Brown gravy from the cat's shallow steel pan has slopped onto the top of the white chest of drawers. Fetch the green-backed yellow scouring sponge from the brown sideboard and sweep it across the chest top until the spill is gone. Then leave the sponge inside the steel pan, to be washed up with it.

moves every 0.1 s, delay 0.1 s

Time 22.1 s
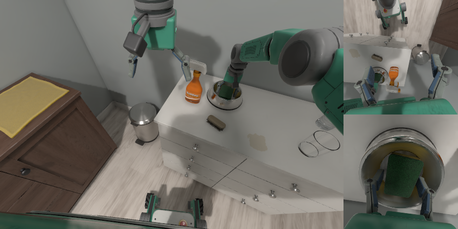C553 R573630384500600500409500542075e569536308 L493556320500600500401500511116e424463286 E506553

R499454497
R499450494
R499451489
R498455480
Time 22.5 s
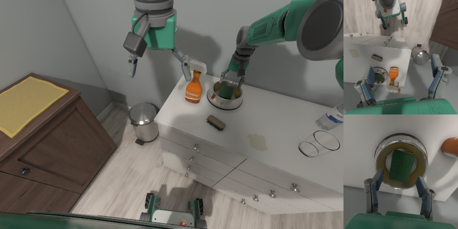C553 R573613383500600500409500542075e569519306 L493556320500600500401500511116e424463286 E506553

R497459472
R496468467
R496476466
R497483471
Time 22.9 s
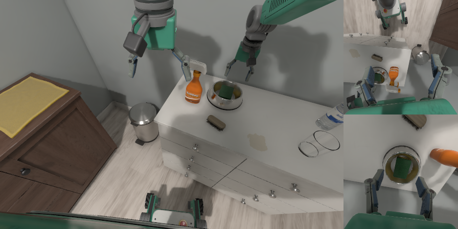C553 R571595371500600500409500542075e566494297 L493556320500600500401500511116e424463286 E506553

R498487478
R499493488
R499497495
hold
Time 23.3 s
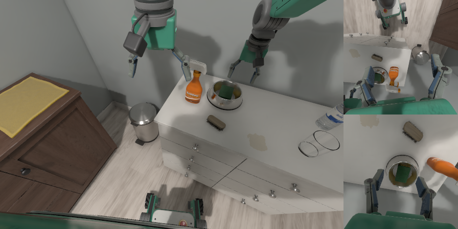C553 R571591364500600500409500542075e565488294 L493556320500600500401500511116e424463287 E506553

R500499499
hold
hold
hold
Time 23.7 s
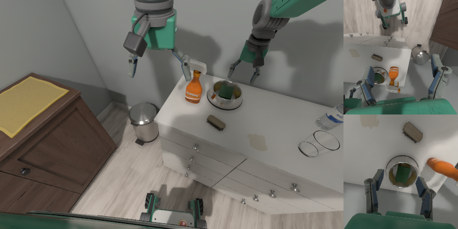C553 R571591364500600500409500542075e565488294 L493556320500600500401500511116e424463286 E506553

hold
hold
hold
hold
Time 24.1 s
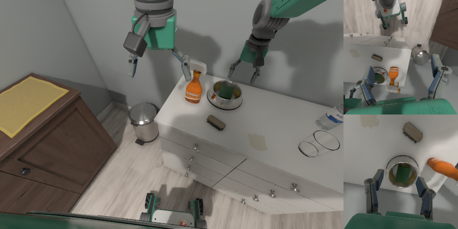C553 R571591364500600500409500542075e565488294 L493556320500600500401500511116e424463286 E506553

hold
hold
hold
hold
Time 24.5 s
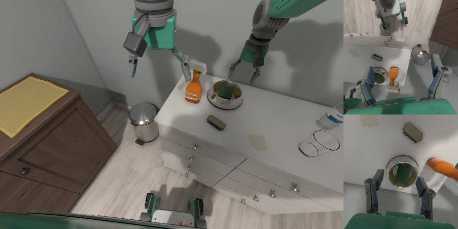C553 R571591364500600500409500542075e565488294 L493556320500600500401500511116e424463286 E506553

hold
hold
hold
hold
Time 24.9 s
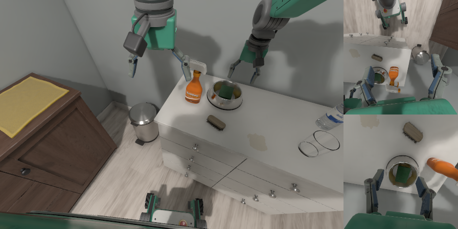C553 R571591364500600500409500542075e565488294 L493556320500600500401500511116e424463286 E506553

done
